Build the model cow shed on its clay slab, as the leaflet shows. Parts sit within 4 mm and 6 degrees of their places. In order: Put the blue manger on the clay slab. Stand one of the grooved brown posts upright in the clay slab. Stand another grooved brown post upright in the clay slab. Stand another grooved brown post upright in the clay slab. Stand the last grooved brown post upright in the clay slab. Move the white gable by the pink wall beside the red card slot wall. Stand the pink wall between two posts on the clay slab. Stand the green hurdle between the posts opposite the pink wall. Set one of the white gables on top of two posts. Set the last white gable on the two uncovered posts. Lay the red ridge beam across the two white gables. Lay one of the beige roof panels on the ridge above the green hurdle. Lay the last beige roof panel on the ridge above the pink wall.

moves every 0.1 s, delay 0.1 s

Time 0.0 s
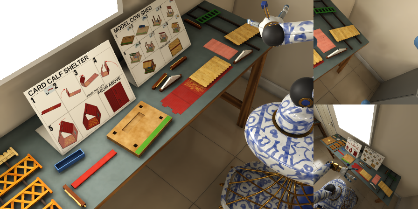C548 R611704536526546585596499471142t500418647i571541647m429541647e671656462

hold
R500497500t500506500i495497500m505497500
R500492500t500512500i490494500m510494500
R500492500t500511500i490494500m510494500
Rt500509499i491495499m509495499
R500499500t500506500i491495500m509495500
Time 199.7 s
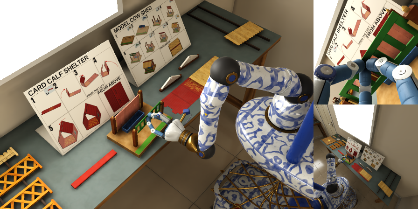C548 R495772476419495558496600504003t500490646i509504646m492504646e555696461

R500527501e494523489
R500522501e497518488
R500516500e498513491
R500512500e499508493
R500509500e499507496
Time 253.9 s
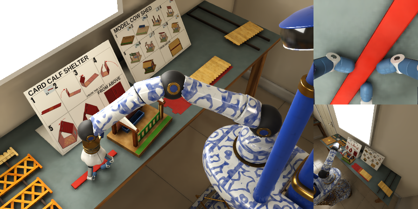C548 R443803435501600501573500432032t500475633i520513632m480513632e513704455

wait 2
R500500500i497497498m503497498
R500499500t500504498
hold
R501498500
R501497500
R500495500
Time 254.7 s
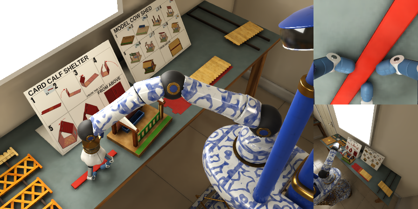C548 R443802435501600501573500432031t500475633i519513631m481513632e513704455

R500494500
R500493500
hold
hold
R500500500
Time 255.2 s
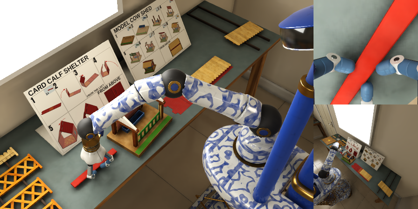C548 R443800435501600501573500432031t500475633i519513631m481513632e514703456

hold
R500498500
R500488500
R500475500499499502500
R501460500498497506500
R501448500498496510500
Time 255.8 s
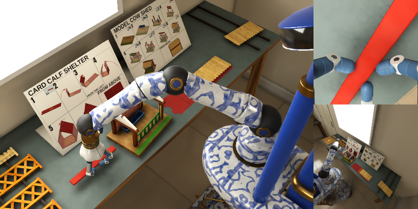C548 R443793435498600500574501432031t500475633i519513631m481513632e515700456

R500441499499495513500
R499439499501495515500
R498439499503495516500
R498439498504495517500
R498442497506496517500
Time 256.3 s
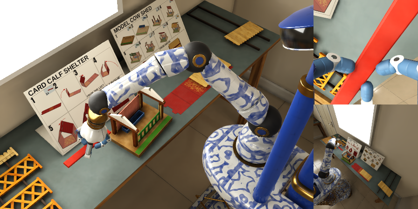C548 R441762435473596500576522439031t500475633i519513631m481513632e530677459

R498447497508497516500
R498459497507498513500
R498471499505499509500
R499485500503500505500
hold
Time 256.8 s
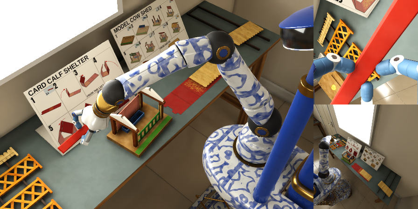C548 R439740434451587509571545446031t500475633i519513631m481513632e544663453

hold
hold
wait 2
B500495500
B500486500
B500475501
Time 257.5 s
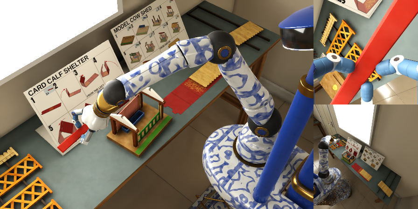C548 R439740434451587509571546446031t500475633i519513631m481513632e545663453

B500465501
B500457501
B500450501
B500444501
B501439502
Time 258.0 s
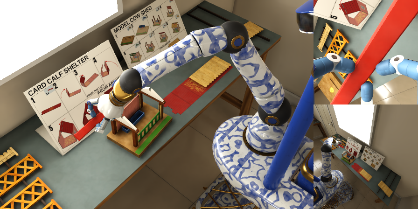C548 R452740448451587509571546447031t500475633i519513631m481513632e558663466

B501437502
B500436502
B500437501
B500440501
B500445501
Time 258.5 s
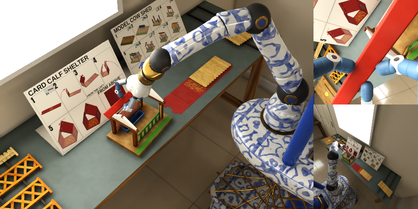C548 R475740471451586509571546447031t500475633i519513631m481513632e580663490

B500451501
B500459501
B500468501
B500477501
B501488500
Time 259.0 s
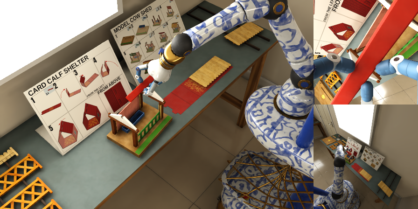C548 R491740488450586508571546447031t500475633i519513631m481513632e596663508

hold
hold
hold
hold
hold
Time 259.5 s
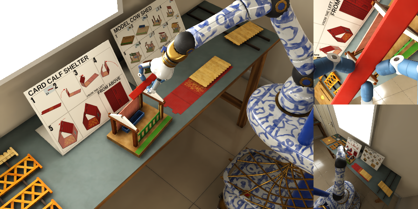C548 R492740490451586509571546447031t500475633i519513631m481513632e598663510

hold
hold
R499490500502500504500
R498480499505500508500
R497469497509501512500
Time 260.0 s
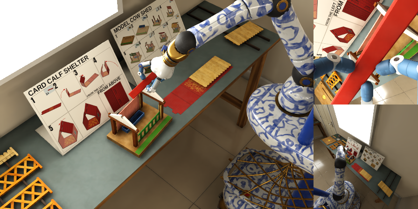C548 R492737491448585510570550448031t500475633i519513631m481513632e599662510

R494465496512501516500
R489471495515502520500
R485485494518504523500
R484513494520506524500
R486537494521507524500
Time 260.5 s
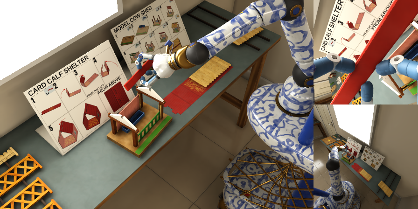C548 R486724490425558532546581463031t500475633i519513631m481513632e605658499

R490549495520508523500e455535470
R493550496519508523500
R496546498517508520500
R498540498515507516500
R499533500511505511500
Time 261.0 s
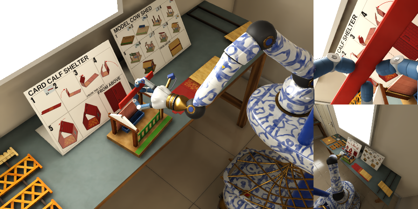C548 R481746488417512554509599491031t500475633i519513631m481513632e584676483

R500526501507504507500
R501515501
hold
hold
hold
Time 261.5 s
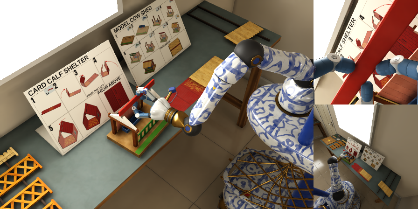C548 R481754488419500559500600500031t500475633i519513631m481513632e576689476

R500501500501500500500
R499502501502500503500
R499503501504499506500
R499504501504499507500
R499504501505500507500
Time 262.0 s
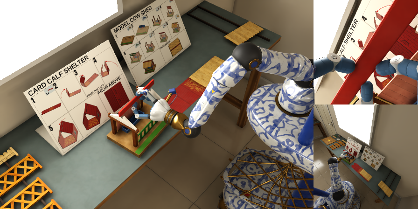C548 R481755488419493558495600504031t500475633i519513631m481513632e575692475

R499504501505500507500
R499505500504499507500
R500504500503499505500
R500504500
R500505500
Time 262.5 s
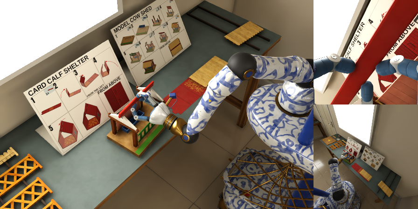C548 R481757488419481556484598510031t500475633i519513631m481513632e572699472

R500505501
R500505501
R500505500
R500504500
R500504500
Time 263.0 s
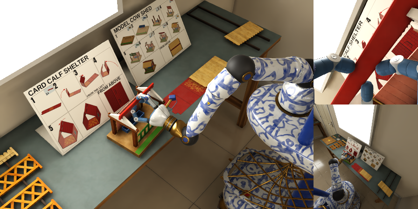C548 R481759488419481556484598511030t500475633i519513631m482513632e571702472

hold
hold
R501500500
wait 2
Rm501497499
Rt500501500i502500501m498499501
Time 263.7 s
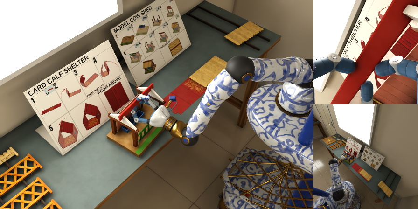C548 R481760488419481556484598511029t500476633i518512631m482512631e571703472

Rt500495502i508503504m492502503
Rt500490503i512505505m488505505
Ri510505504m489505504
hold
R501500500t500497502i503502502m497502502
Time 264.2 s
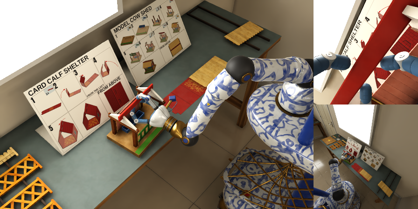C548 R481760488419481556484598511049t500467636i528516635m472516636e571703472

R508501495t500498501
R516501489
R521496485
R521489485
R520483486e510481498
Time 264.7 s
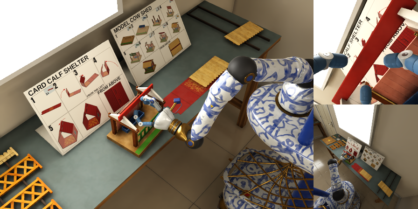C548 R486760484419481556484598511056t500464637i531518637m469518637e572701469

R519479487
R516480490
R512484492
R507491495
hold
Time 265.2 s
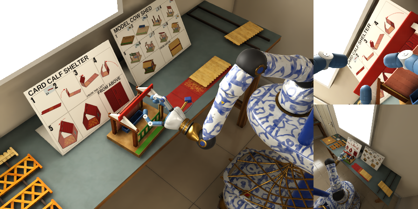C548 R495751478419481556484598510056t500464637i531518637m469518637e578691468

hold
hold
Rt500498501i502501501m498501501
Rt500489507i511506507m489506507
Rt500473511i525514511m475514511
Rt500462508i532518508m468518508
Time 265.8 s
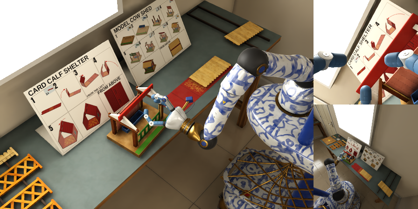C548 R496750478419481556484598511063t500460640i534520640m466520640e578691468

Rt500467502i527516502m473516502
Ri516510498m484510498
hold
hold
Rt500499500
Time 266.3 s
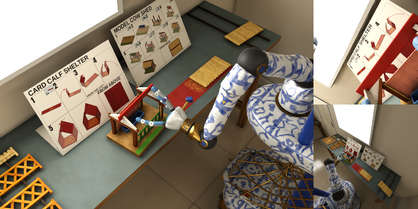C548 R496750478419481556484598511142t500418647i570541647m430541647e578691468

Ri501500500m499500500
R505497501499501499500
R514491502497503499500t500501500
R521489506493508498500
R524493514488513497500
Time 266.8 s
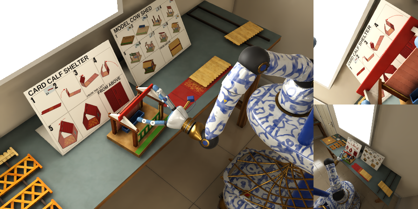C548 R498749478420483558485598509142t500418647i571541646m429541647e579688468

R525499523484518497500
R526503532480522497500
R526506536478524498500
R525508538477526499500
R524509539477527501500
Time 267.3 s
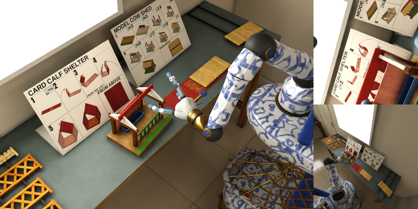C548 R512749491442506581488598484142t500418647i571541647m429541647e583680475

R522510538477527503500
R521510539477527504500
R520511538478527505500e502490532
R520510538479527506500
R520511538480527508500
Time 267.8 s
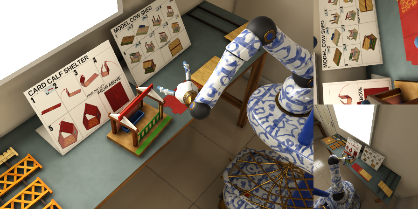C548 R525755511482540590467584457142t500418647i571541647m429541647e585674489

R519511538481527509500
R519511538482527509500
R518511538483528510500
R519511538484528511500
R519511538484528512500
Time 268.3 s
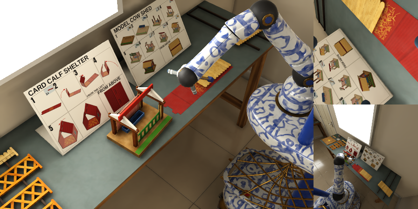C548 R537762530514567573433560457142t500418647i571541647m429541647e589669504

R519512537485528512500
R519513537486528513500
R519513537487528513500
R520513538488528513500
R519514537489529513500
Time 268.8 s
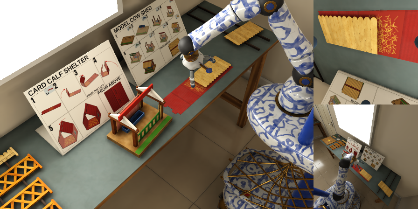C548 R547770548526587542407533488142t500418647i571541647m429541647e597666519

R519516537489529514500
R519517536490529514500
R520518535491528514500
R519519533492528513500
R517520529493526512500
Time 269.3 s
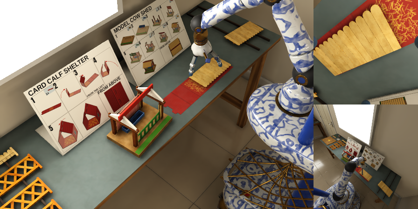C548 R557779566517598513407511535142t500418647i571541647m429541647e605666532

R514521524494522511500
R510521517496517509500
R506520512497512506500
R504516506498507503500
hold
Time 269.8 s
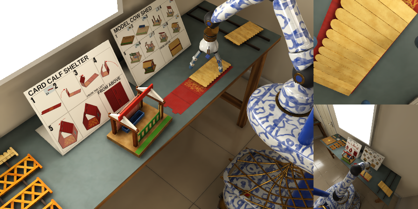C548 R563790577502600500425501566142t500418647i571541647m429541647e610670543

hold
hold
R500500500
hold
R501502499
R502503498
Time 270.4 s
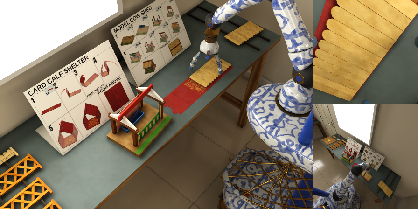C548 R564792577501600499426501568142t500418647i571541647m429541647e610670545

R503504498500501499500
R503504498
R502504498
R502504498499500499500
R501504499
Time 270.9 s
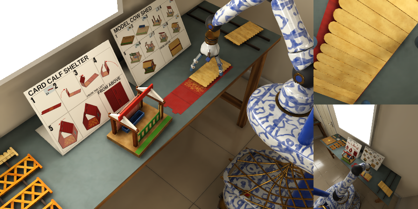C548 R565794576502600499427502568142t500418647i571541647m429541647e609671545

R500505500
R500505500
R500505500
R500505500
R500505500
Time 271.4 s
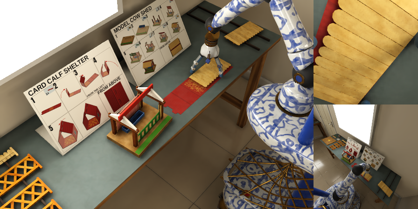C548 R565797576502600498427503568142t500418647i571541647m429541647e608672546

R500505500
R500505500
hold
R500499500
Rm501500500
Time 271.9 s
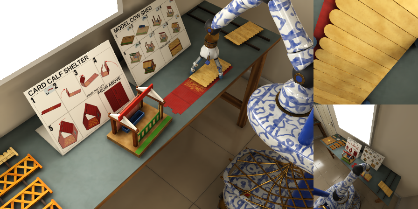C548 R565799576503600498427503568142t500418646i571541646m428541647e607673546

hold
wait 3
R500502499t500506500i495497500m505497500
R500503499t500511500i491495500m510494500
Rt500510501i493496501m507496501
R501502500t500505502i494496503m506496503
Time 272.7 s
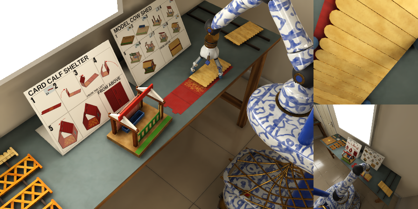C548 R565799576502600498427503568141t500422646i568540646m432540646e607673546

Rm506496503
hold
hold
Ri494496502
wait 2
R500502500
R500501500
R500500500
R500499500
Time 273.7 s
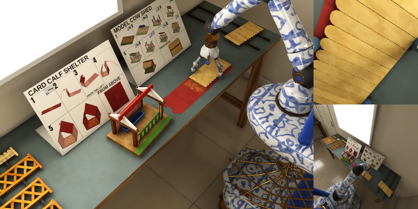C548 R565798576502600498427503568138t500423647i566539647m434539647e607673546

R500498500
R501497500
R501495500
R500494500
R500495500t500505501i499497500m501497501
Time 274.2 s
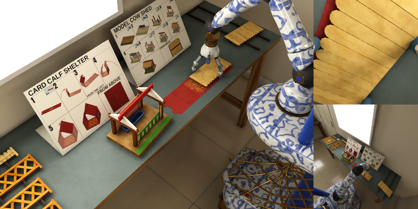C548 R566797576502600498427503568134t500423647i563538648m437538648e608672546

hold
hold
hold
R499488499
R498475496501500502500
R492464486506499507500
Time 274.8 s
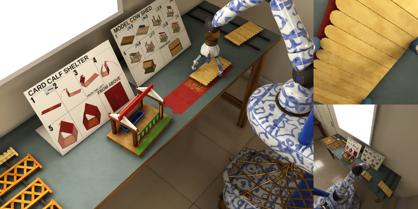C548 R565794576502600498427503568134t500424647i563538648m437538648e609671545

R485461474510499512500
R478463462510498515500i500496501m501496500
R473468455509497516500
R470472452507497515500
R469475451504497513500
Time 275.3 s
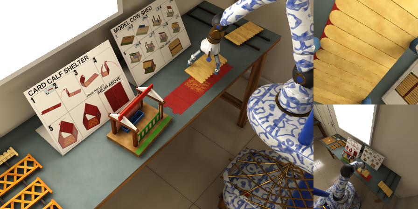C548 R556776562481597513427478565134t500423647i564538648m437538647e618657525

R469477451500496511500
R468479451498496508500
R467480451497495506500
R467480450497495505500m499497500
R467481451496496503500
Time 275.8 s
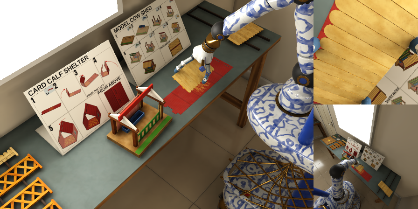C548 R538764537464592514429463560134t500423647i564537648m437538647e621652512

R467481450496496502500
R466483451497496502500
R466483450499497502500
R466484449502498502500
R466485449504499503500
